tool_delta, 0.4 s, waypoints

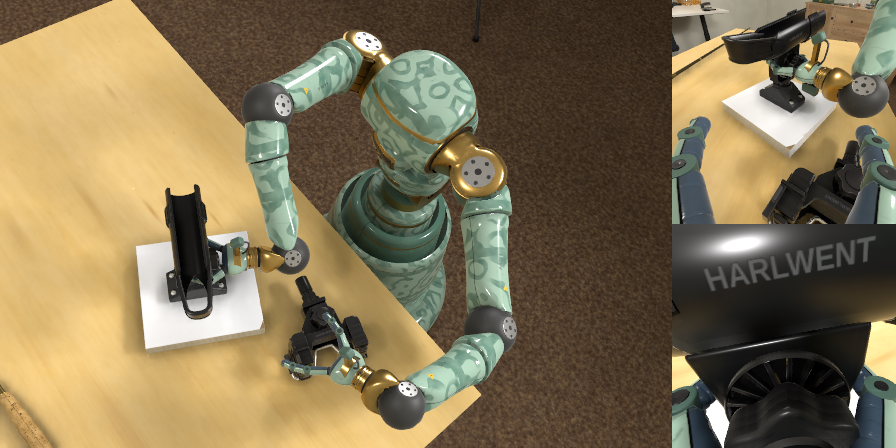R -112 986 474, -99 -2 -15, -15 -5 99, 39, tips 0 -26 95, 0 24 96. L 87 935 329, -76 24 60, 62 0 79, 83, tips 0 50 96, 0 -49 97. Camera 1113, 12 86 49, 99 -14 0

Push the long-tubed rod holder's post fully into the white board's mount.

R499499495500499500507t500495500i500504500 L500500500t500500500i500500500
